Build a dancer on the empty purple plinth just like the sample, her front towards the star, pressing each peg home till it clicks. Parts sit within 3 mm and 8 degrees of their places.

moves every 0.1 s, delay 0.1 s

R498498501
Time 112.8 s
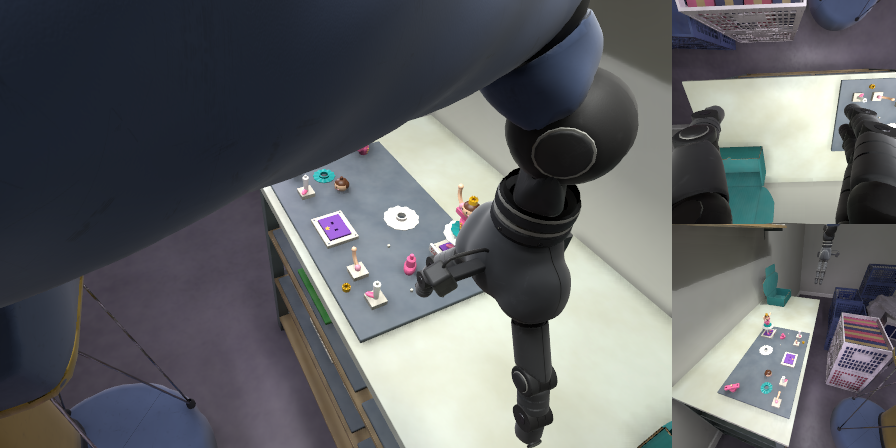C544 R539607313499600499468500595153t500408677i515590678m485590678e457502242

hold
R499498500
hold
R498498499
R498498497
R498498496501501499500
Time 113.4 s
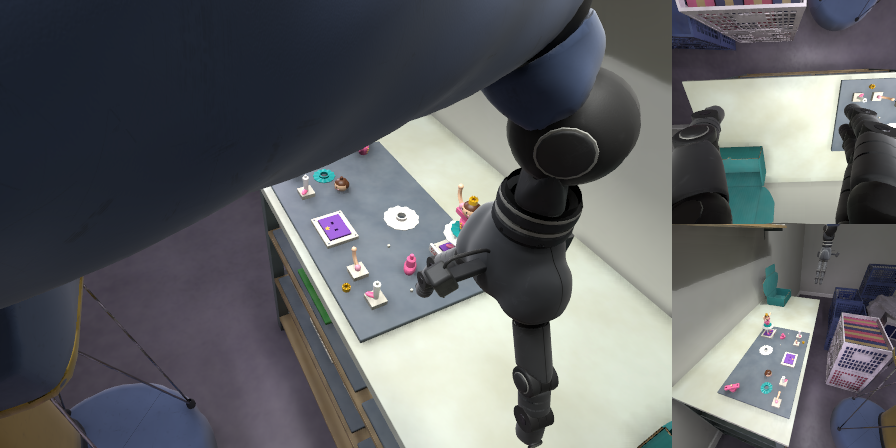C544 R539607313499600500468500595153t500408677i515590678m485590678e456502242

R498497496
R497497495501501500500
R498497495502501500500
R498498494e495504491
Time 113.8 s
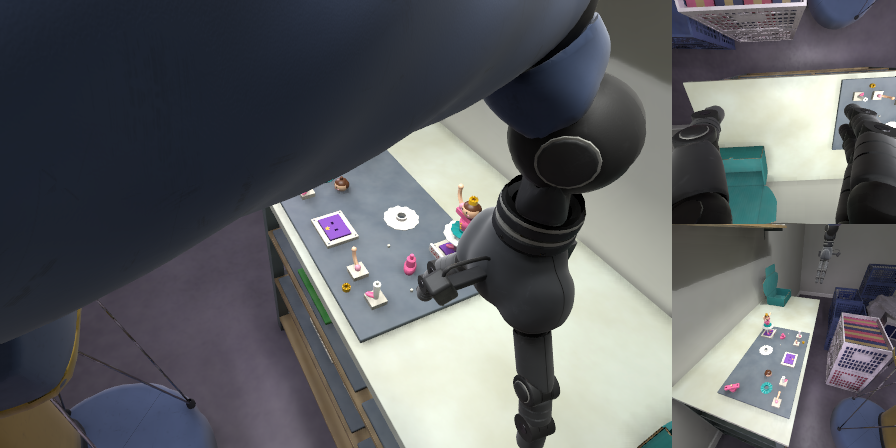C544 R539607311500600501469499595153t500408677i515590678m485590678e455503239

R497497492502501499500e494503491
R497497492
R497496491502501499500
R497497491502501500500
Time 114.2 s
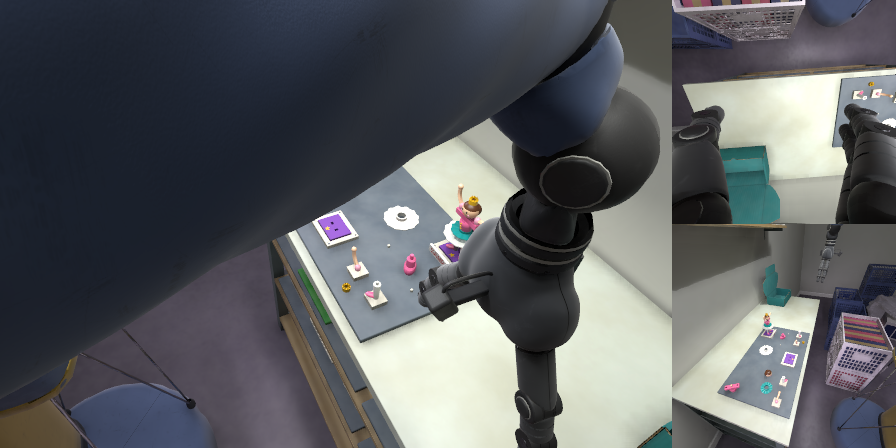C544 R538606308501600504470497595153t500408677i515590678m485590678e452504235

R497497490503501500500
R497498490503501499500e492507486
R496498489503501499500e491507486
R495497489503502500500e492508485
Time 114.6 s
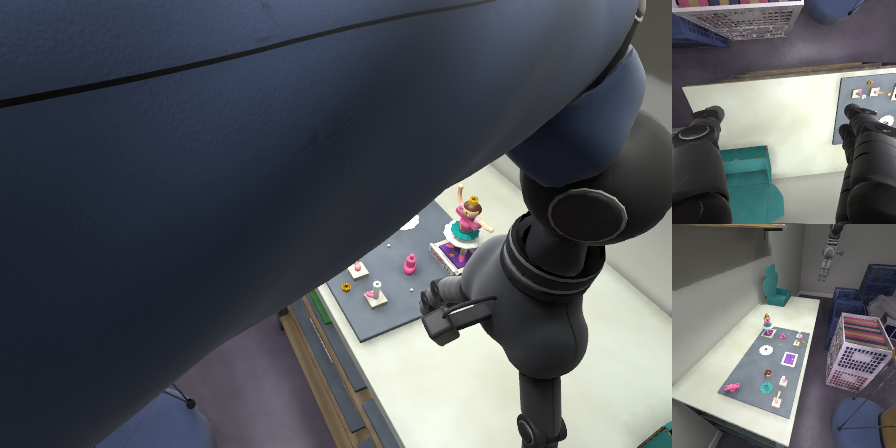C544 R538606303501600508472493596153t500408677i515590678m485590678e449507229

R496498489503502500500e492510484
R496499489504501499500e491511483
R496499489504501499500
R495499489504501499500
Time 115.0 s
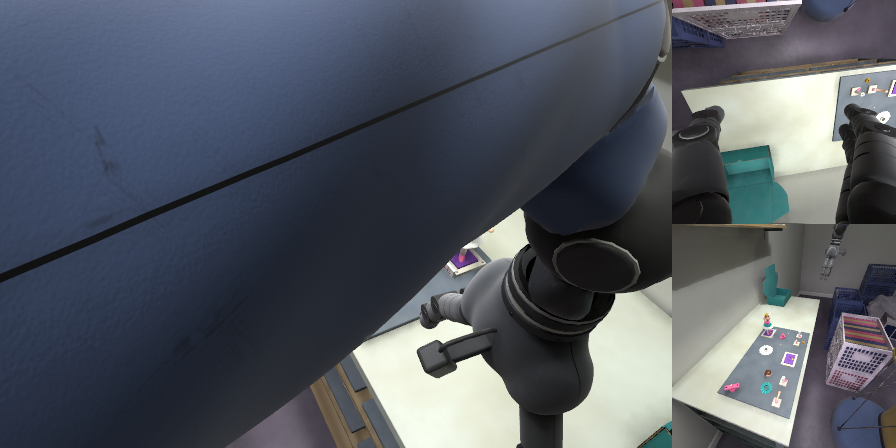C544 R536606298502599513474488596153t500408677i515590678m485590678e444510222

R495500489504501500500e491514482
R494501489504501500500e490514482
R494500490505501499500e489515482
R494502490505501499500e489517480
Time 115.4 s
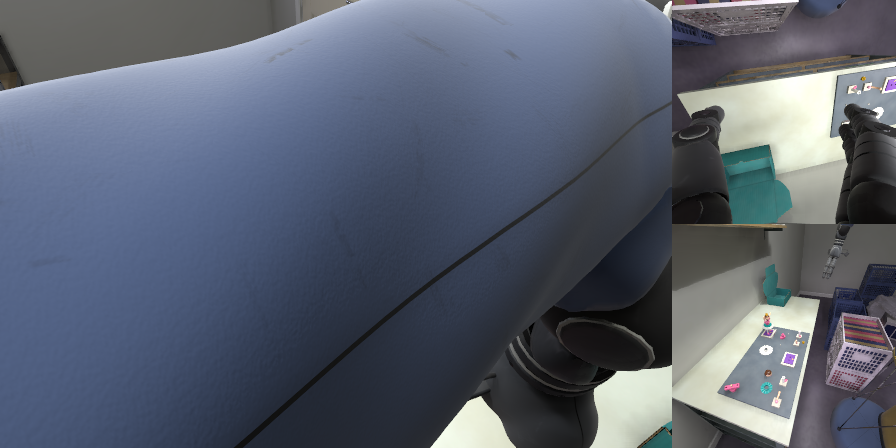C544 R535606294503598520475482595153t500408677i515590678m485590678e439515215

R494502490505501499500e491518481
R495503491505501500500e491520481
R495503492506501500500e491522481
R494504493506500499500e490523481
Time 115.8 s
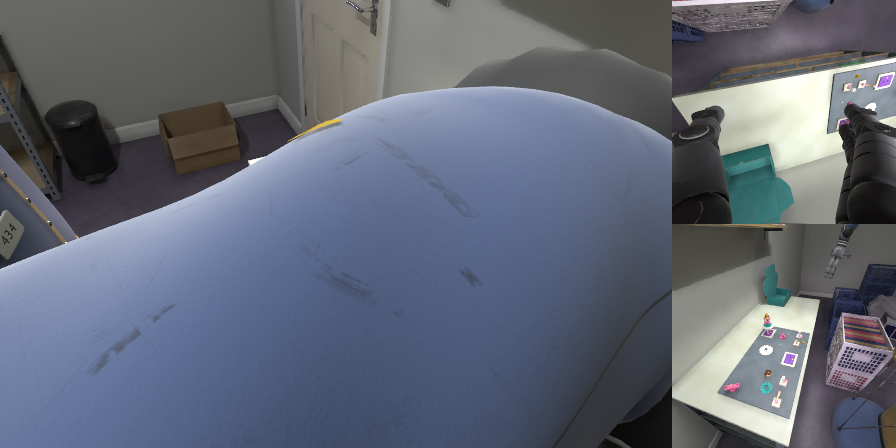C544 R533608289504596527476475594153t500408677i515590678m485590678e435522207

R494504494506500499500e491523481
R493506495506500500500e493525482
R494506497507500500500e493526482
R494507498507499499500e492529482
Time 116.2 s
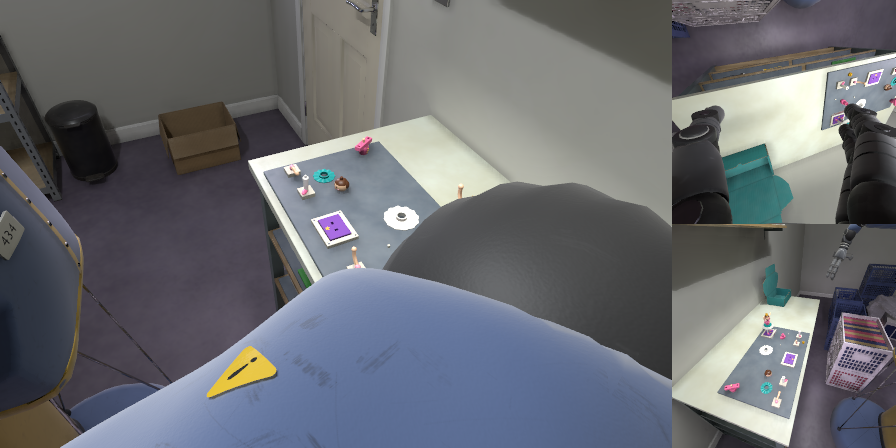C544 R531610287505593536476466591153t500408677i515590678m485590678e430531199

R494506499507499499500e493529483
R494507502507499499500e494530484
R495507504507499499500e496531485
R495508505507498500500e498533486
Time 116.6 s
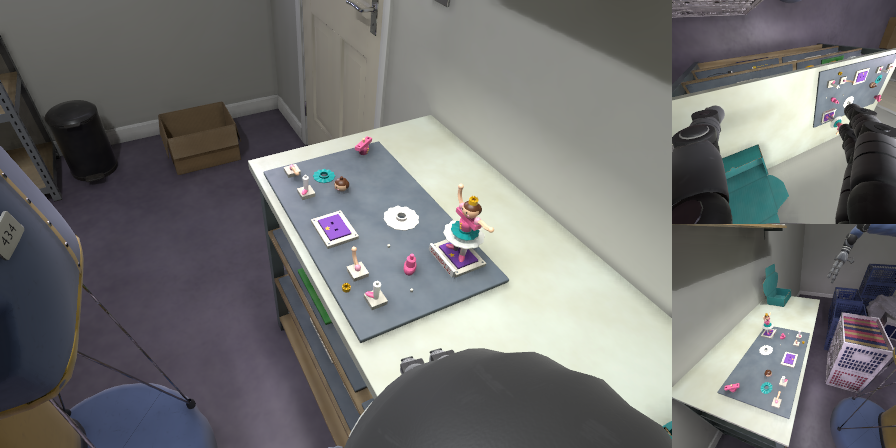C544 R529614287506589546475457587153t500408677i515590678m485590678e427543192

R495507507508498500500e498533487
R495508509508498499500e499535488
R495508511508497499500e500535489
R495507514508497499500e502538490
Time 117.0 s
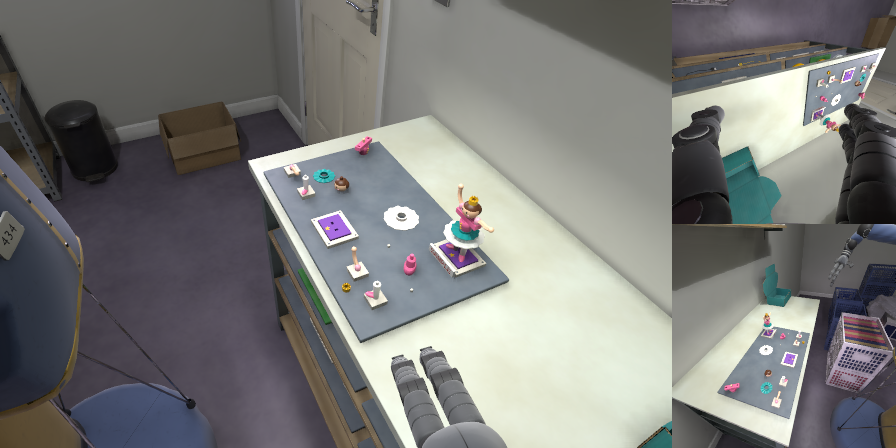C544 R528617289505583556472448581153t500408677i515590678m485590678e426556186

R496507516508497499500e504536493
R496506518509496499500
R496505520509496499500
R496505523509495499500
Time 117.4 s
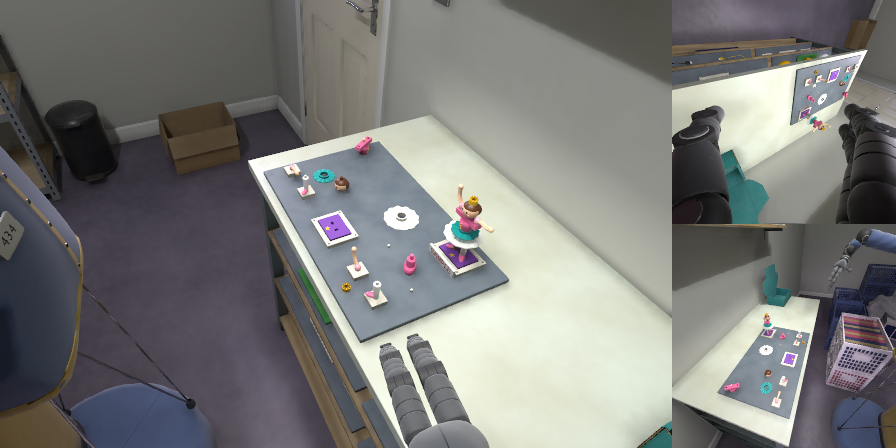C544 R526621296503575566468439572153t500408677i515590678m485590678e427571183

R496504525508495499500e511535499
R496504527508495499500e513537501
R497502529508495498500e514536503
R498501530509494499500e514533505
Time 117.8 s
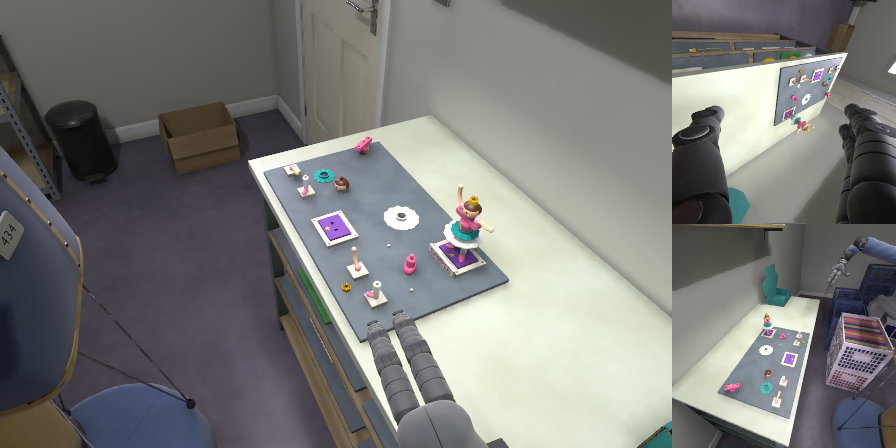C544 R524623306499567574462431562153t500408677i515590678m485590678e432587183

R498501531509494499500e516529505
R499501533508494499500e516525509
R499501534508494499500
R499499535508494500500e519525512
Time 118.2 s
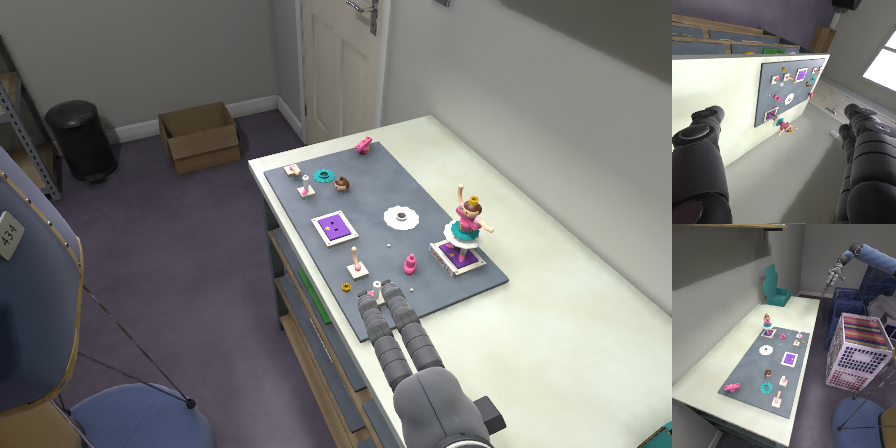C544 R524624319493557582456425549153t500408677i515590678m485590678e440602186

R499501536508495500500e520524512
R500499538508495500500e523524515
R500499540508494501500e523522517
R500499540507494501500e525520519
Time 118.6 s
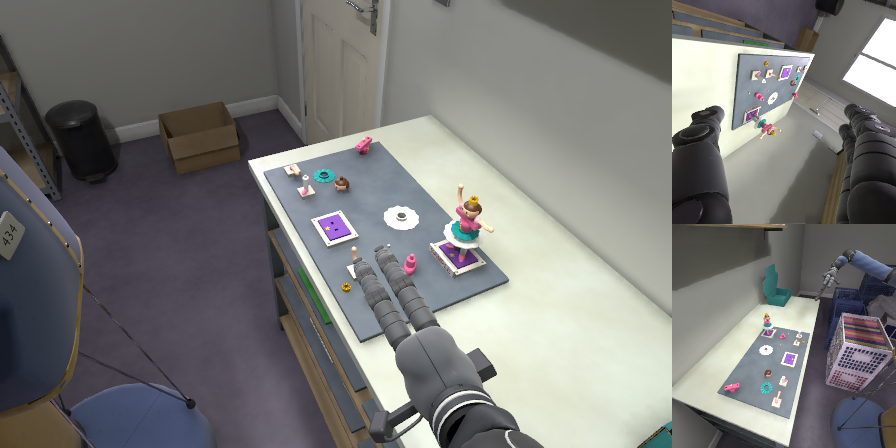C544 R524625335486548587452420537153t500408677i515590678m485590678e451613193

R499499541506494500500e526519521
R498497544506494500500e527517523
R497496545506493501500e529514525
R495496546505493501500e529511526
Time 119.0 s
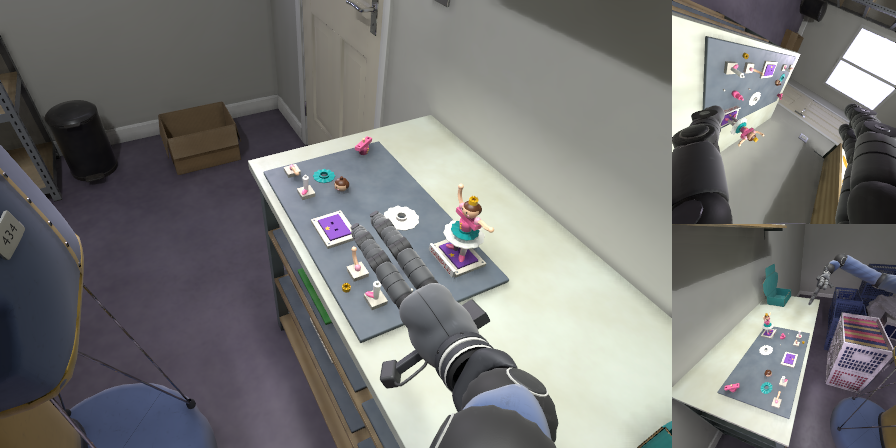C544 R524624352477540589450417524153t500408677i515590678m485590678e463621203

R494495547505493500500e528510527
R492493548504493499500e530508530
R490492548504493499500e530505531
R489492549503493499500e529503532
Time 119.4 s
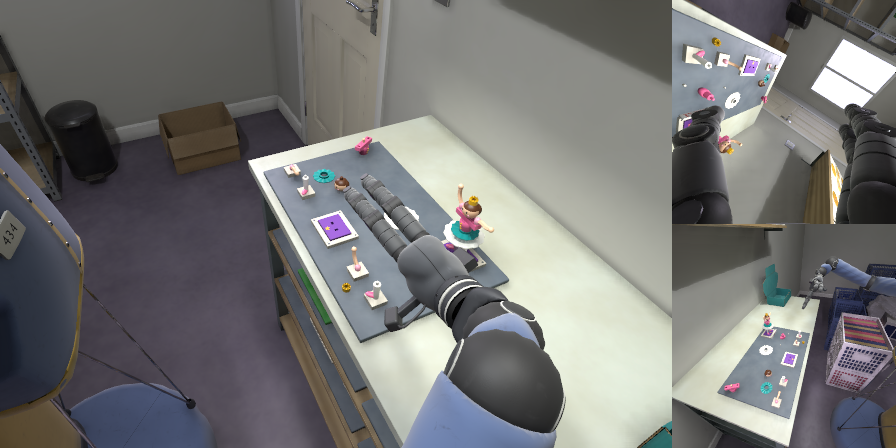C544 R522622372467533588449415513153t500408677i515590678m485590678e477626216

R487491549503492499500e530499534
R485491549502492499500e530495535
R483491548501492499500e528492535
R481491549501492498500e527490536
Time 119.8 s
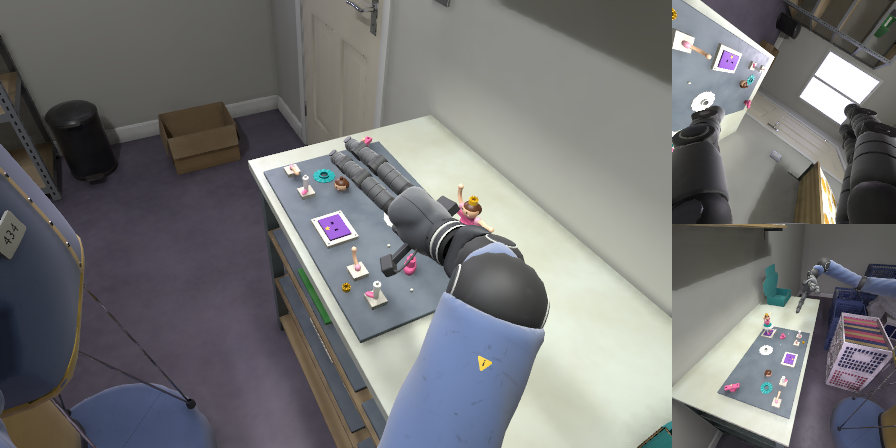C544 R517619393457530585447415503153t500408677i515590678m485590678e491625231

R480491548501492498500e526489537
R478491546500493498500e524487536
R477491545499493497500e523483537
R476492544499492496500e522479538
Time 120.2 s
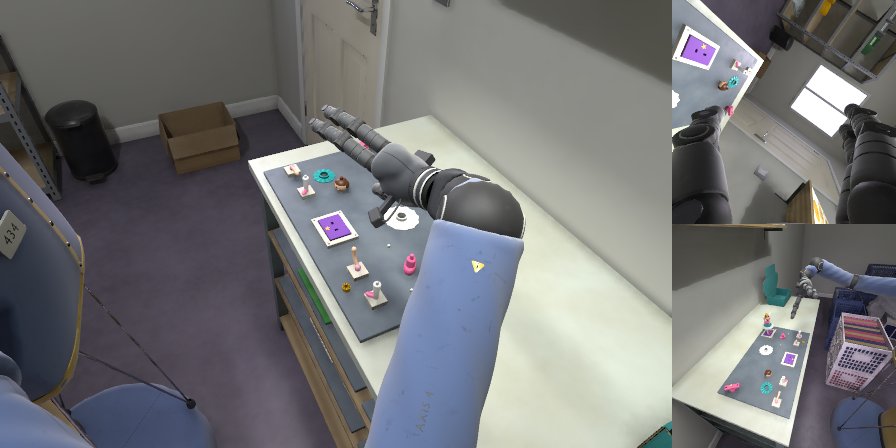C544 R508616413447531579445417496153t500408677i515590678m485590678e502620248

R475493543499492496500e521476538
R474495542498493496500e518475537
R473495540498493496500e517475538
R472496538497493496500e515475539
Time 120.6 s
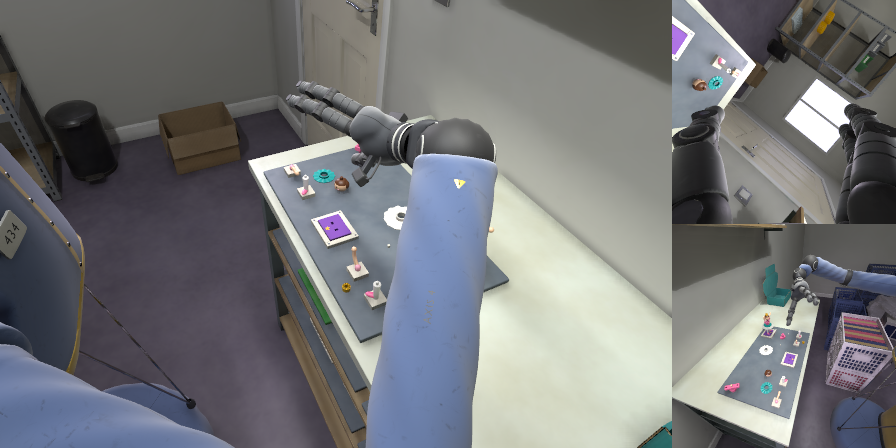C544 R498614431440535572442419491153t500408677i515590678m485590678e512610265

R472497536497493495500e513472538
R473499534497493495500e510470537
R473500533496494495500e510467536
R473502531496494494500e507466536
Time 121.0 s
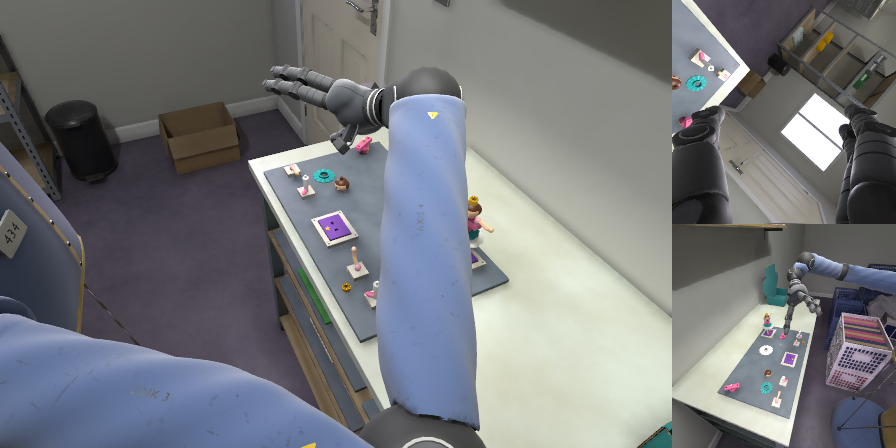C544 R487614446435542563438423487153t500408677i515590678m485590678e518598282

R474503528496494494500e504467536
R475504527495495494500e502465536
R477505525495495493500e501465534
R478506523495495493500e499467534
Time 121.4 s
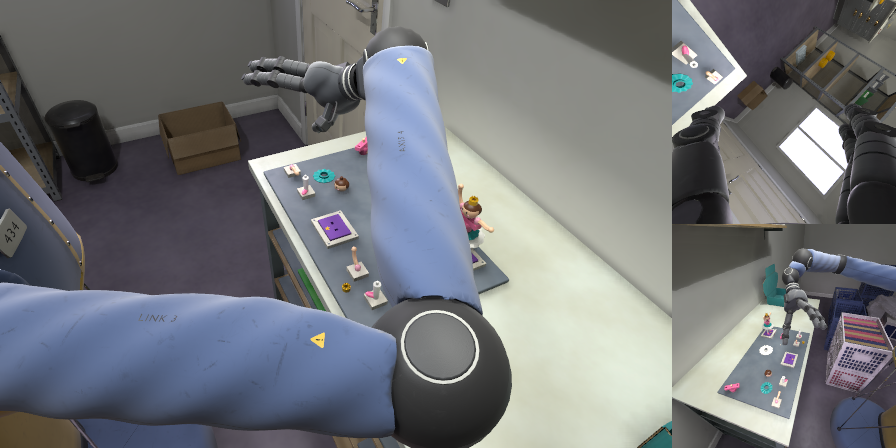C544 R477616458433551555433427486153t500408677i515590678m485590678e520583298

R479507521495495493500e497466533
R480508520495496493500e494464534
R482509518495496492500e493464531
R484510516495496492500e491465531
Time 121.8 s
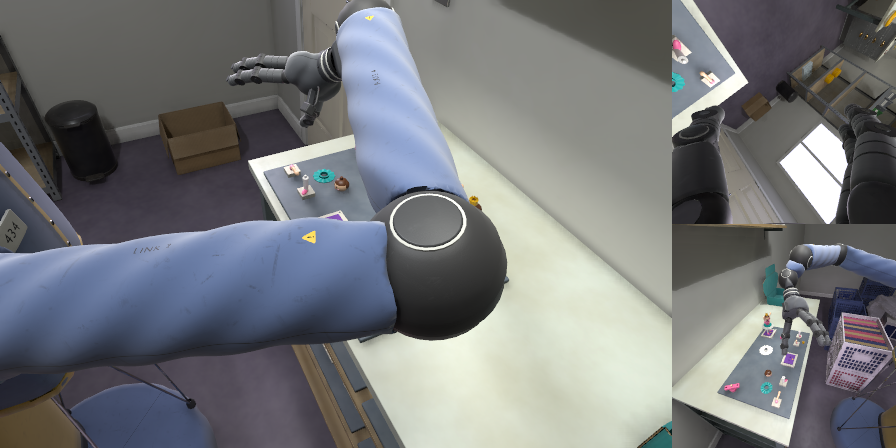C544 R468620467435561546427433486153t500408677i515590678m485590678e518568313

R485511514495496492500e490467530
R487511513495497492500e488467529
R489510512495497492500e487467528
R491510511495497492500e485467528
